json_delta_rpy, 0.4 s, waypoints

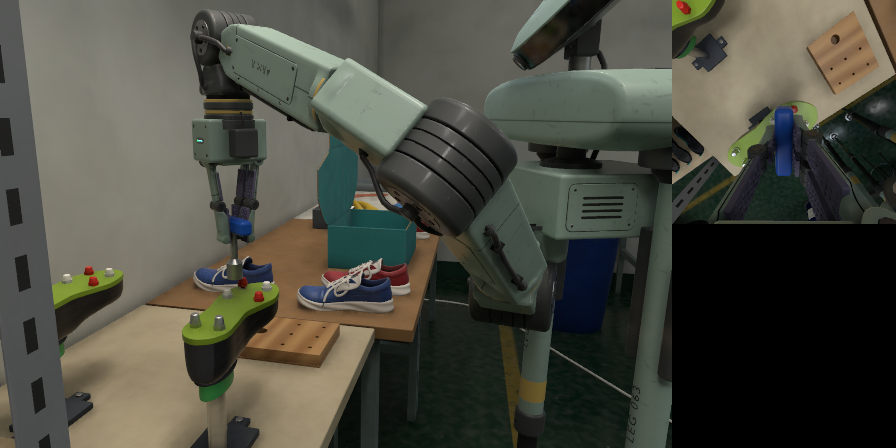R 622 -29 267, 0 0 -100, -84 -54 0, 16. Camera 568 680 420, -12 -97 -21, -99 12 0

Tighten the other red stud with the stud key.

{"arm": {"position": {"x": -9.1, "y": -18.7, "z": -5.9}, "rotation": {"roll": -0.1, "pitch": 0.1, "yaw": 13.8}, "grip": 0.00}}
